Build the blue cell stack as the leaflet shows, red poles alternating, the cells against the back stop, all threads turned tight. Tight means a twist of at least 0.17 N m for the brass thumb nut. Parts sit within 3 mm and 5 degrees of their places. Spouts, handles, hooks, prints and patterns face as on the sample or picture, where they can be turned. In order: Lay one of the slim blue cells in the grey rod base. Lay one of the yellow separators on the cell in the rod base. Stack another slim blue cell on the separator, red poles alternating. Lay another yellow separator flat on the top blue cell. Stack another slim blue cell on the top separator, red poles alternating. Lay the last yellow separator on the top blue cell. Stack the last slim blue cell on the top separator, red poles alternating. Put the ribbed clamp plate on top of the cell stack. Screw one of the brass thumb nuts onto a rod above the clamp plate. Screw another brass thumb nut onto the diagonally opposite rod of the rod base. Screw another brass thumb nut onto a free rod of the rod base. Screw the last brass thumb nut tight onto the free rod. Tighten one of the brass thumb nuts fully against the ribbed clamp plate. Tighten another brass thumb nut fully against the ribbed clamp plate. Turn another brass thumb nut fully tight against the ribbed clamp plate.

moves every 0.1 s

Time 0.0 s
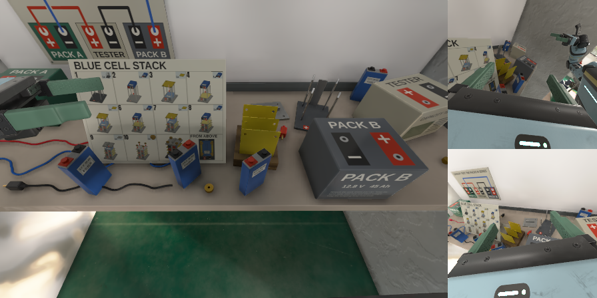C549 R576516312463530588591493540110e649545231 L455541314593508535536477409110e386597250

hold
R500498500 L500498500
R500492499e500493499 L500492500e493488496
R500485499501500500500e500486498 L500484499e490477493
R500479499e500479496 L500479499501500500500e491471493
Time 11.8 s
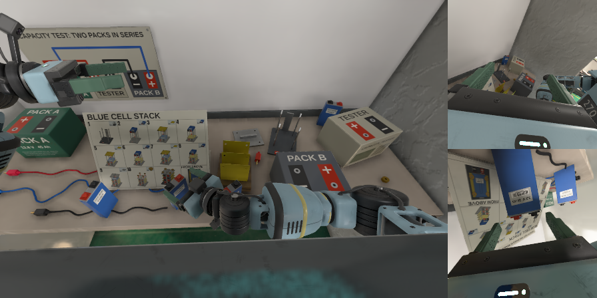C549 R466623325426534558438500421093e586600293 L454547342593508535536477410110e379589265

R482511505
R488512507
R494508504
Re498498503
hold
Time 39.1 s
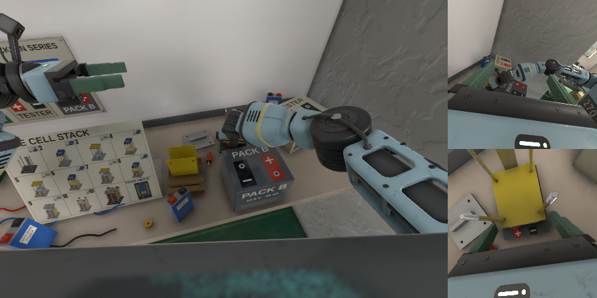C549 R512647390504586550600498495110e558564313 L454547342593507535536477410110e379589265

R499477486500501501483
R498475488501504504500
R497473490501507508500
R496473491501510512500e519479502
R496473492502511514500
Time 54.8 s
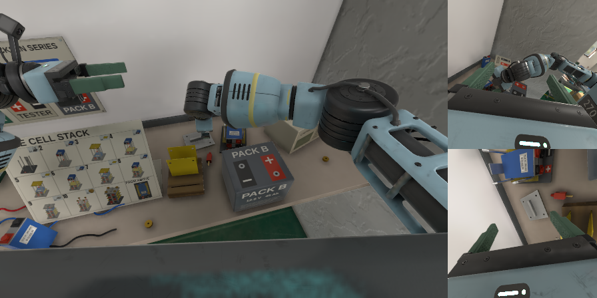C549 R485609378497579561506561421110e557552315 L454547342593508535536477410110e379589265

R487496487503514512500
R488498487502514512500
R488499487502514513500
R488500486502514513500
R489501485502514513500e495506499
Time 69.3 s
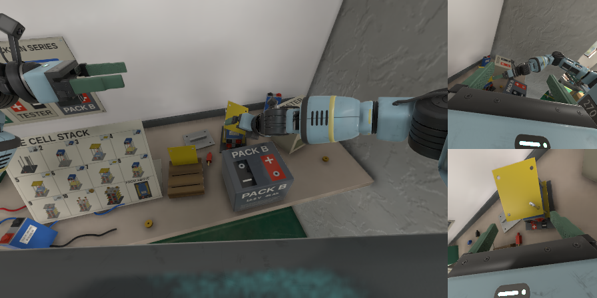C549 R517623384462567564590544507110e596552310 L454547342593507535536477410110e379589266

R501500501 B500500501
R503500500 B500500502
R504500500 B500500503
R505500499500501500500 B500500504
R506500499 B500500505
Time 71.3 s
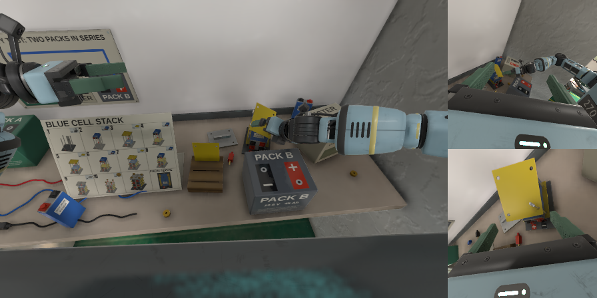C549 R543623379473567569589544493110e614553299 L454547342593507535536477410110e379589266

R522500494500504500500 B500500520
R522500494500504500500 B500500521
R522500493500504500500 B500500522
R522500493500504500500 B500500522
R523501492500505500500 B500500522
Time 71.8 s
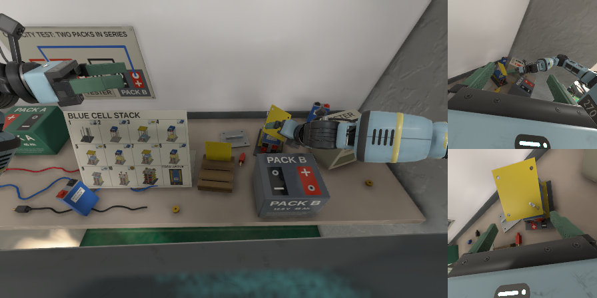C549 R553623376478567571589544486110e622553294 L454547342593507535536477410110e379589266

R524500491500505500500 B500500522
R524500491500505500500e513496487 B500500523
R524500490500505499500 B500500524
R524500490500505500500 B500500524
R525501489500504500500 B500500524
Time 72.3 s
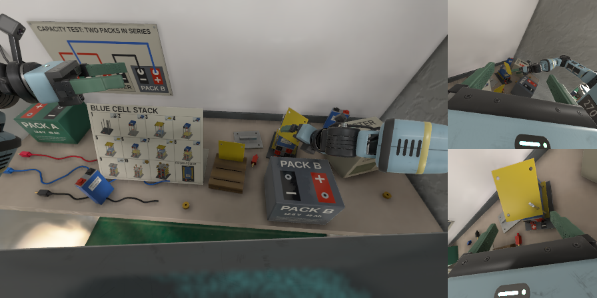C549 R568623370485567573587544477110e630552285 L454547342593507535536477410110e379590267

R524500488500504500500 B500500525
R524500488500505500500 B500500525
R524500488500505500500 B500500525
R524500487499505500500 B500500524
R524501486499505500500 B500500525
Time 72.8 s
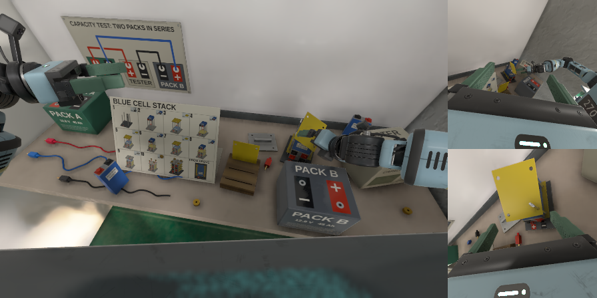C549 R581623364492567574584544469110e637552275 L454547342593507535536477410110e379590267

R523501486500505500500 B500500525
R523500486500505500500 B500500525
R523500485500505500500 B500500524
R523500485500505499500 B500500524
R522500485500505499500 B500500524
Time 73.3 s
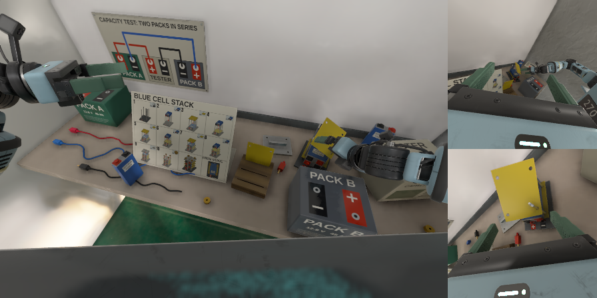C549 R594623355499567574581544461110e642552264 L454547342593507535536477410110e379590267

R521500485500505500500 B500500524
R520500484500505500500 B500500524
R520500484500505500500 B500500523
R519500484500504500500 B500500523
R519500484500504500500 B500500522
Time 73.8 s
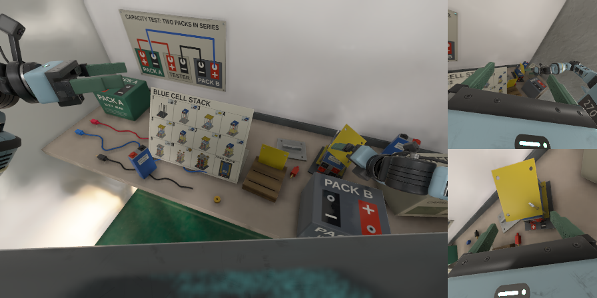C549 R605623347506567574577544454110e646551253 L454547342593507535536477410110e379590267

R517500485500505500500 B500500522
R517500485500505500500 B500500521
R517500485500504500500 B500500520
R516500484500504500500 B500500520
R515500485500504500500 B500500519
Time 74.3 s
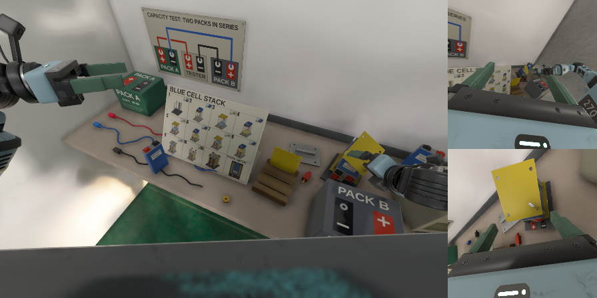C549 R614623338512567573573544448110e648550242 L454547342593507535536477410110e379590267

R514500486500503500500 B500500518
R513500486500503500500 B500500518
R512501486500504500500 B500500517
R512501487500503500500 B500500516
R511500488500503500500 B500500515
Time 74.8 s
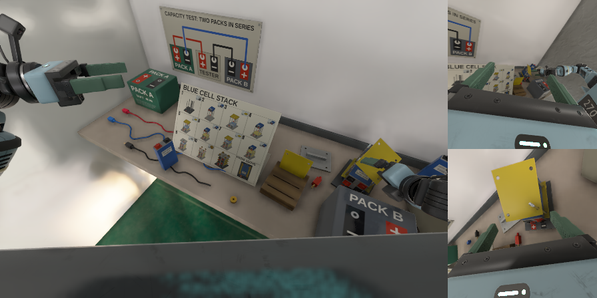C549 R621623331516567572570544444110e649549234 L454547342593507535536477410110e379590266

R510500488500503500500 B500500514
R509500489500503500500e501501485 B500500513
R509500490 B500500512
R507500491500502500500 B500500512
R507501490499502500500 B500500511
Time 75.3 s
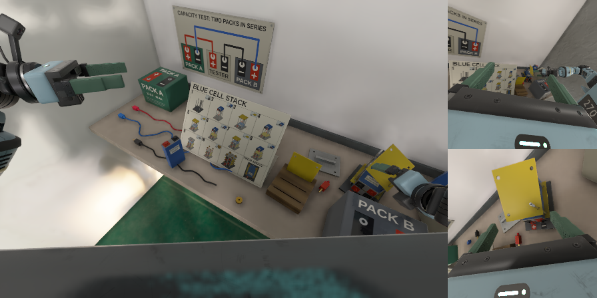C549 R625623326519567572567544441110e649549227 L454547342593507535536477410110e379590266

R506500492500502500500 B500500509
R505500493500502500500 B500500508
R505500494 B500500507
R505500495500501500500 B500500506
R503500496 B500500505
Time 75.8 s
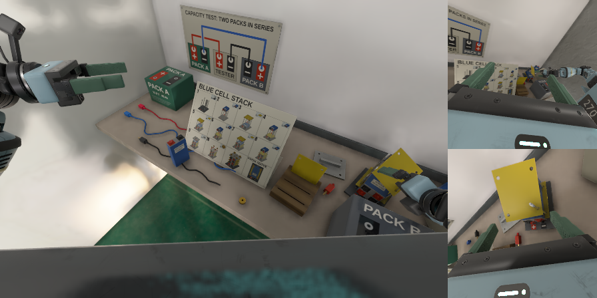C549 R628623322521567571565544439110e648548223 L454547342593507535536477410110e379589266

R502500497500501500500 B500500504
R502500498 B500500503
R501500498
hold
hold
hold
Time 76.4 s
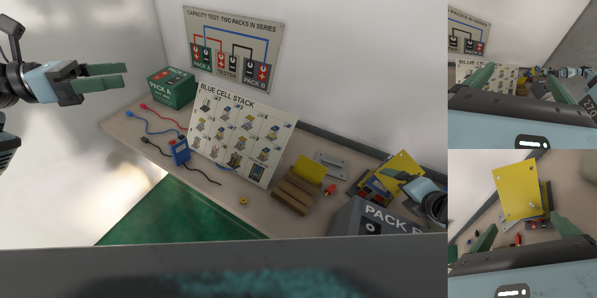C549 R629623321522567571565544438110e648548222 L454547342593507535536477410110e379590266

R501509506
R503517512
R503518514500499501500
R504516513
R504513512
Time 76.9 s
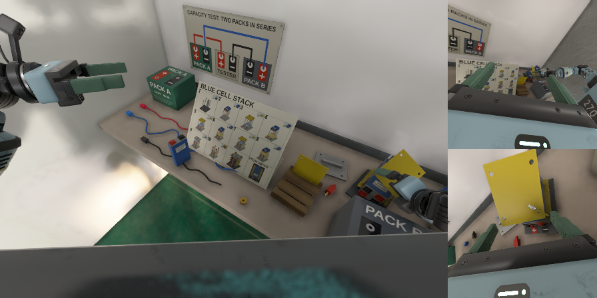C549 R630630326521567571565545439110e649549230 L454547342593508535536477410110e379589265

R503511511
R501507506
R500502502
hold
R500499500500500500484
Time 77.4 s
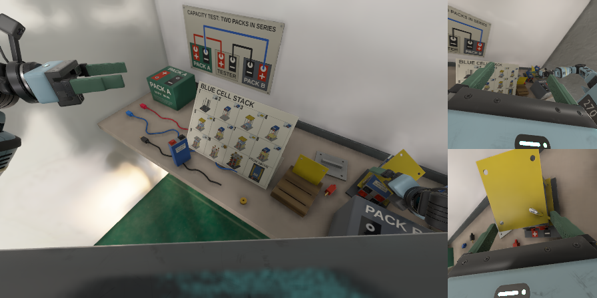C549 R631633329521567571565545439110e649550235 L454547342593508535536477410110e379589266

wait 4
R500500500500500500495
hold
hold
R501498501496501500500
R501495501493501500500
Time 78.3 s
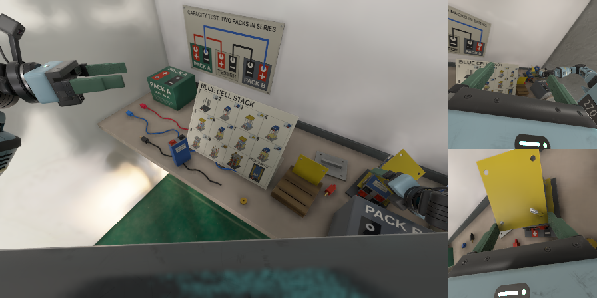C549 R631632329521569569565543437098e649550235 L454547342593507535536477410110e379590266

R501494501492500500500
R500494501492500500500
R500494501492501501500
R500494501492500501500
R500495501491500500500
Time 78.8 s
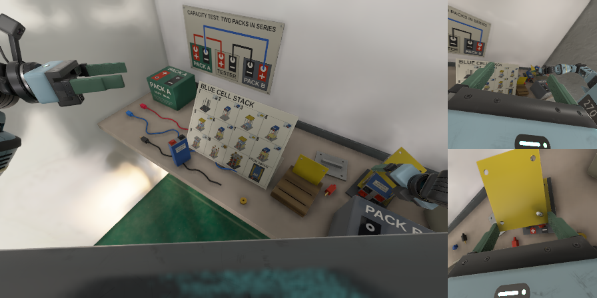C549 R631629330521579557564533431098e649549236 L454547342593507535536477410110e379589266

R500496501491500500500
R500497501492500501500
R500497500492500501500
R500496500492501500500
R500496501492501500500
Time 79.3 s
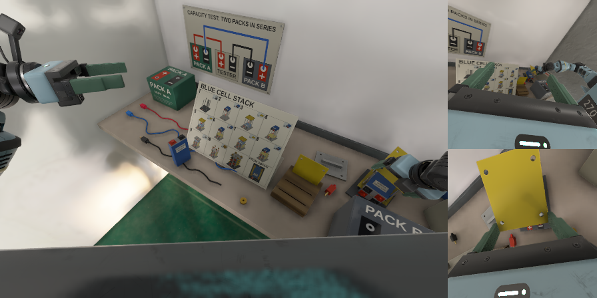C549 R631628330520587545564523426098e649549240 L454547342593507535536477410110e379589266

R500497501492500500500
R500498500491500500500
R499497500491500501500
R499497500492500501500
R500497500492500500500
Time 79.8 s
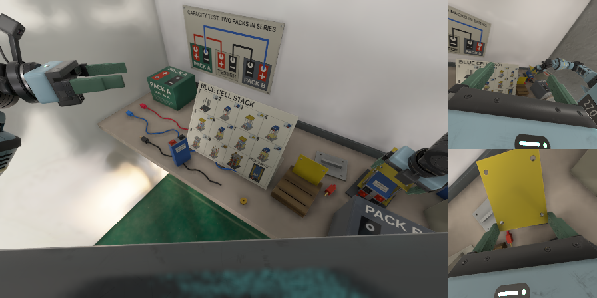C549 R631626330520594528563510423098e648549246 L454547342593508535536477410110e379589266

R500497500492501500500
R500497500492501501500
R500496500492500501500
R501491500495500500500
R504487499
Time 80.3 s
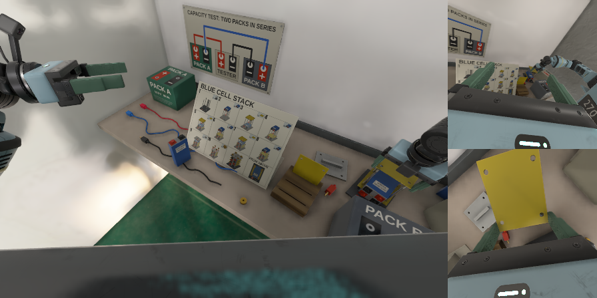C549 R631623330519597515563500422098e647548251 L454547342593508535536477410110e379589265

R513488498500500500500
R521492497
R523496497
R520498498
R511499499
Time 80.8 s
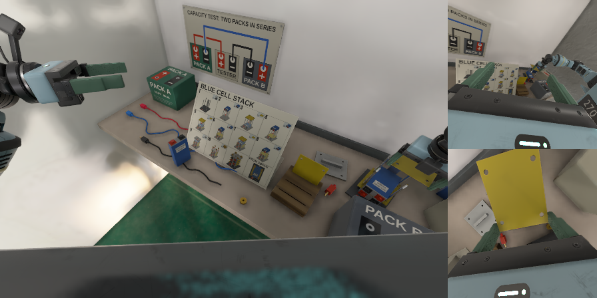C549 R641619329519597515563500422098e648548247 L454547342593508535536477410110e379590266

R503499500
hold
hold
R489500501
R479502502
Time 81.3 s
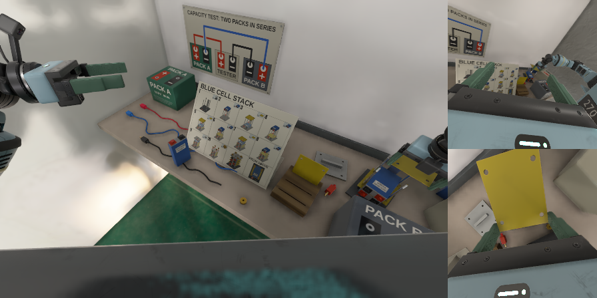C549 R638619329519597515563500422098e648548247 L454547342593508535536477410110e379590266

R476505502499499500500
R479509501
R488512501
R496512500
R500510500
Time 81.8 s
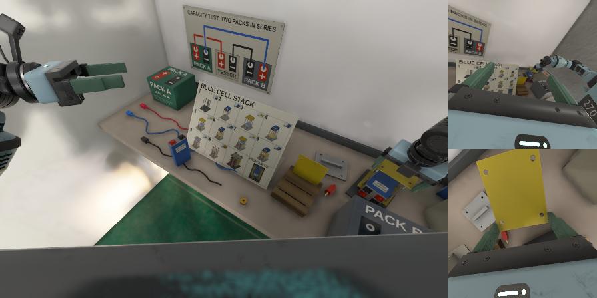C549 R631625329519597514563499423098e647549251 L454547342593508535536477410110e379589266

R501509500
R500512500e499498505
R500517500
R500522501
R500528499
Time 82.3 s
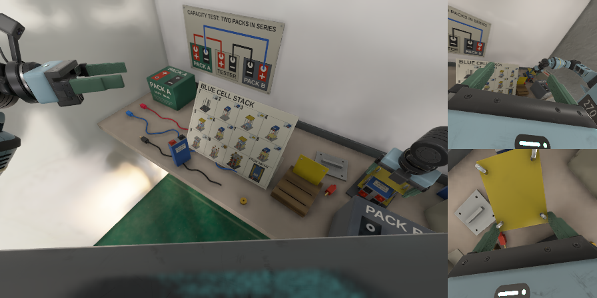C549 R631634329519597514563499423098e646549254 L454547342593507535536477410110e379589265

R501528500
R500524500
R500517500
R500511500
R500505500
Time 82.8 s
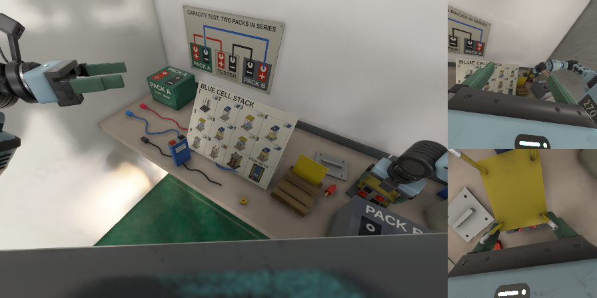C549 R631644329519597514563499423098e645552258 L454547342593508535536477410110e379589265

R501502499500500500512
R500500500
hold
hold
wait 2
R498490498
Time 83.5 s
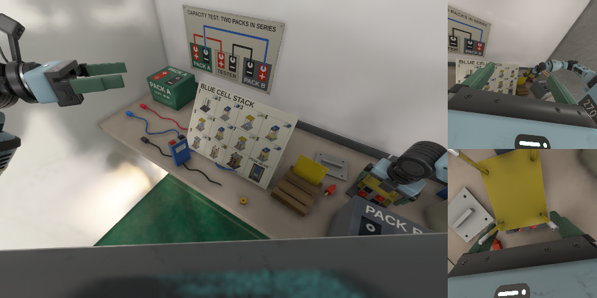C549 R631644329519597514563499423110e645552258 L454547342593508535536477410110e379589265

R496479497
R495474496
R495474496500501500483
R495474495501506500500
R496473495503511500500
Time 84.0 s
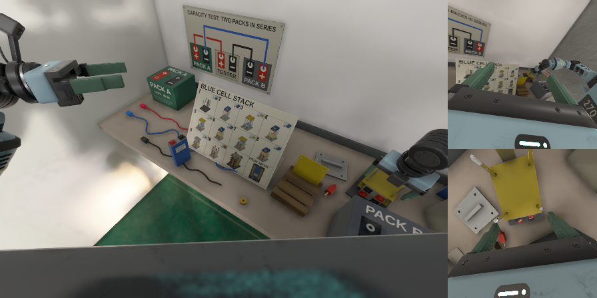C549 R629631327519597514560500420093e647549252 L454547342593507535536477410110e379589265

R497474494504515501500
R498476493505518501500
R499476493505518501500
R501476492505518501500
R502476493506518501500
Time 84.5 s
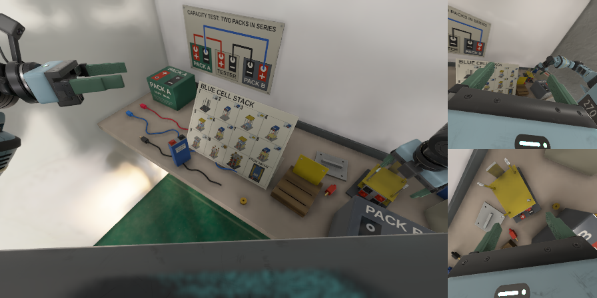C549 R628617323523596517532509406093e648548245 L454547342593507535536477410110e379589265

R504477493506518501500
R506478492506518502500
R507477493506518502500
R508478493506518501500
R509478493506518501500
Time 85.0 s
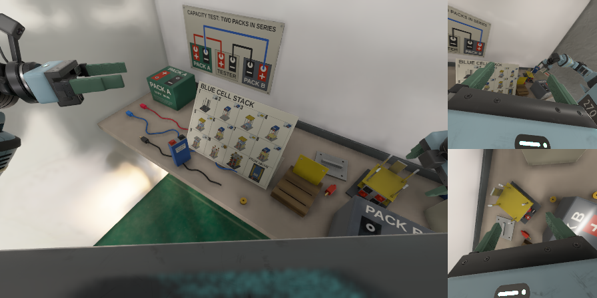C549 R632605319527594520498521402093e649547238 L454547342593507535536477410110e379589266

R512479493506517502500
R514480493507517502500
R516481494507518502500
R517482495507518502500
R519484495507517502500e500505489
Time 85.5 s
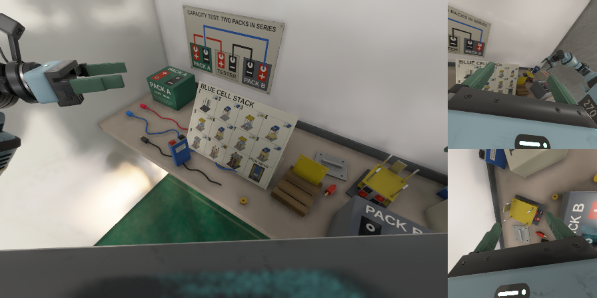C549 R638594316530593522468532411093e649547231 L454547342593507535536477410110e379589266

R521486496507517502500
R522488496508517502500
R523489497508517502500
R524492498508517502500
R525494499508517502500
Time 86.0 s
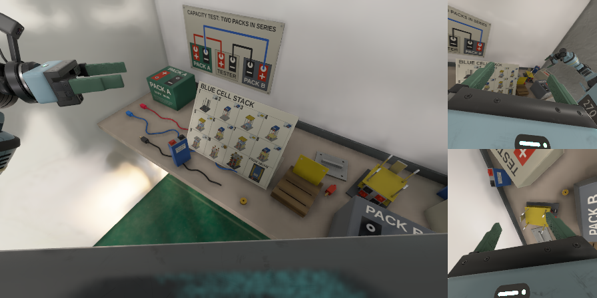C549 R652587314535590525438542434093e649548225 L454547342593507535536477410110e379589265

R525496500508517503500
R525498501508517503500
R526501501508517502500
R525503501509516502500e500505497
R525505502509516503500 Le500499499
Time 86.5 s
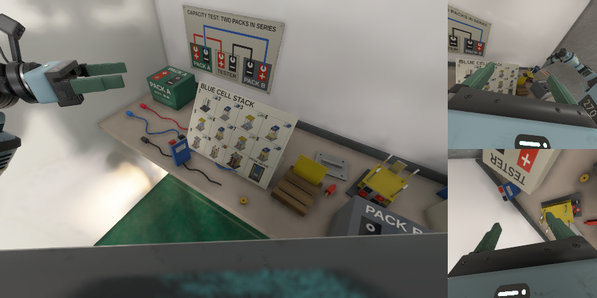C549 R666587315539588527419547464093e648550223 L454548342593508535536477410110e379590266

R525505504509517503500
R523511504508516503500
R522505505511516503500
R522511504510516503500
R522513505509516503500
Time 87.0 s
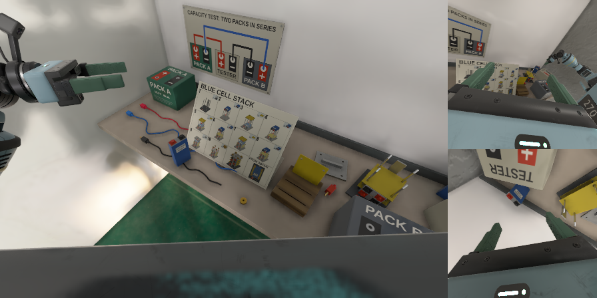C549 R677590317542586530411545497093e648551223 L454547342593507535536477410110e379589266

R521513506509516504500
R520514506510516504500
R519515506510516503500
R518515506510515503500
R517516507511515504500
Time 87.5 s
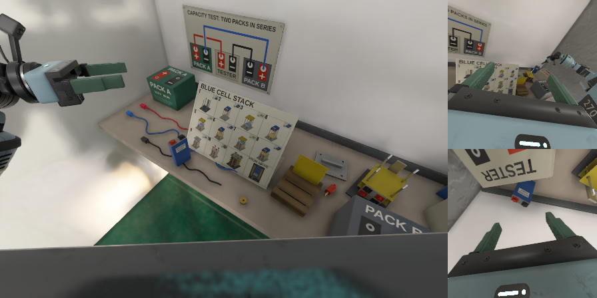C549 R689599321546583532413535535093e649550227 L454547342593508535536477410110e379589266

R516518507511515504500
R515519507510515504500
R514519508510515504500
R512519508511515504500
R511520507511515504500
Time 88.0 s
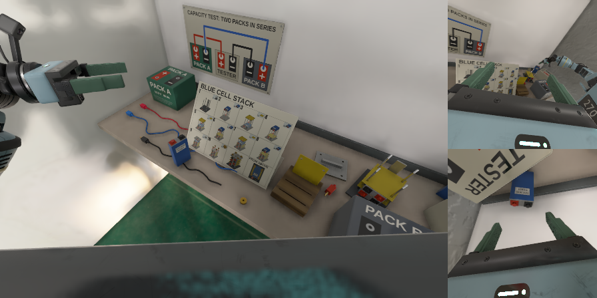C549 R697610325549580535425518564093e649550233 L454547342593508535536477410110e379589266

R510521507511515504500
R509520507511513504500
R505512504507508503500
hold
hold
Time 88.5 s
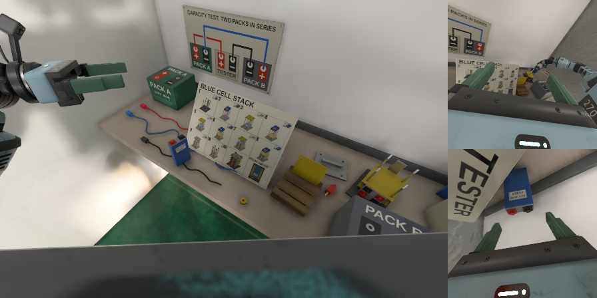C549 R701618328551578537438504578093e649549238 L454547342593508535536477410110e379589265

hold
hold
R501505502502503501500
R503509503504506501500
R502506502503504501500
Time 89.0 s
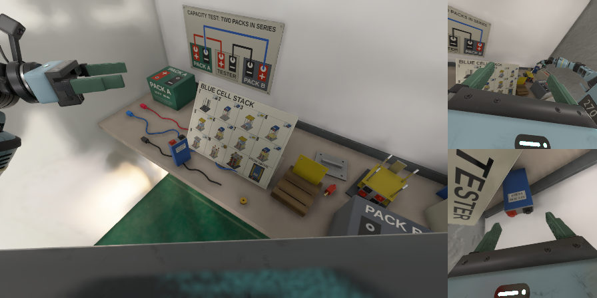C549 R701619328552577537441502580093e649549240 L454547342593507535536477410110e379589266

R500502501
R500500500
hold
hold
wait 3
R506510501500499500500
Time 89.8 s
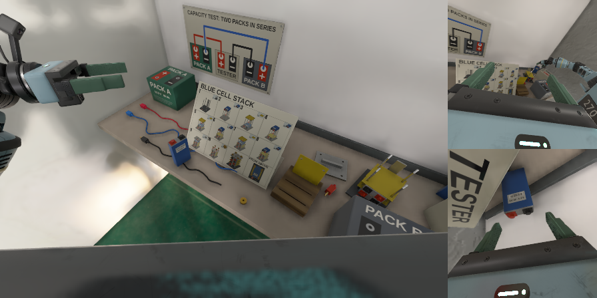C549 R702620328552577537442500582093e649549240 L454547342593507535536477410110e379589266

R511519503
R512521504500499499500
R509518505
R504511503
R501503501
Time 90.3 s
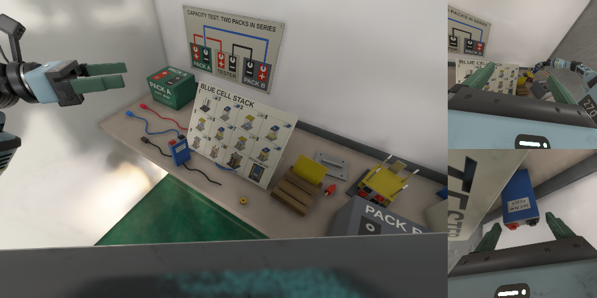C549 R706629330552577538441500581093e647550248 L454547342593508535536477410110e379589265

hold
R500500500500500500467
hold
hold
hold
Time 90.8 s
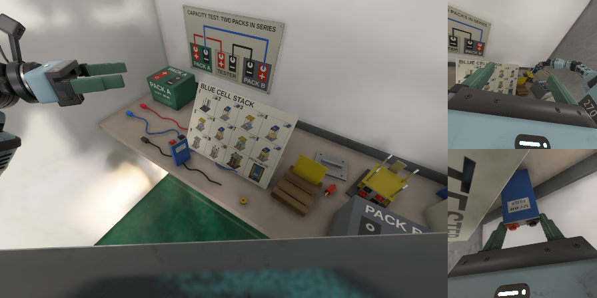C549 R706629330552577538441500581069e647550248 L454547342593508535536477410110e379589266

hold
hold
R496495504500499500500
R491490509500497500500
R484489519501494500500
R478493525501491500500
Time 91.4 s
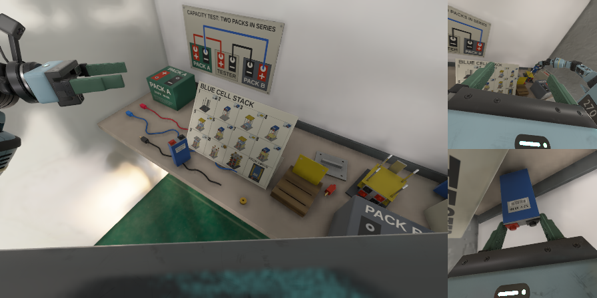C549 R703627334550577540437500578069e647549249 L454547342593508535536477410110e379589266

R474497529501490500500
R475498528500491499500
R480500522500493499500
R485503515501495500500
R492506507501497500500
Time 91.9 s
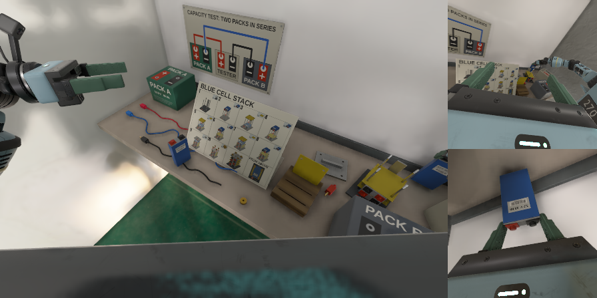C549 R691628347544576548427500568069e646550255 L454547342593508535536477410110e379589265

R497507503
hold
R500502499500500500524
hold
hold
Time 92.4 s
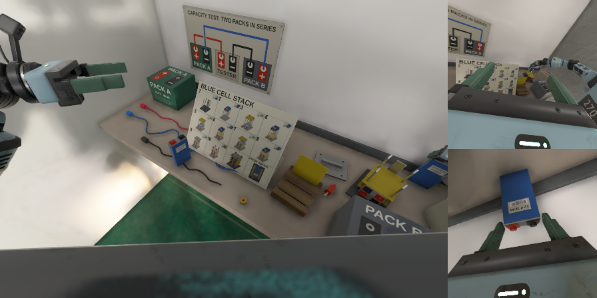C549 R691630348543576548426500567079e645550257 L454547342593507535536477410110e379589266

hold
hold
R500500500
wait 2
R500499500502500497500
R500498499506500494500
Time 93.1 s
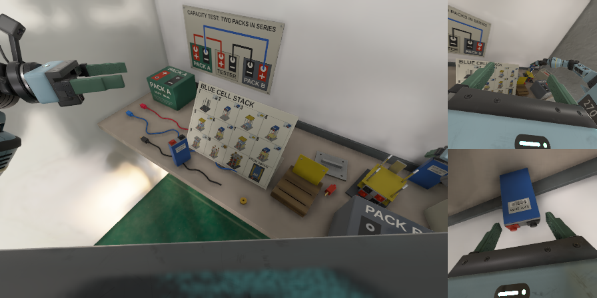C549 R691630348545574550426500567093e645550256 L454547342593508535536477410110e379589265

R500498498509500492500
R500497498510500490500
R499496499509500491500
R499497500507500494500
R500498500504500497500
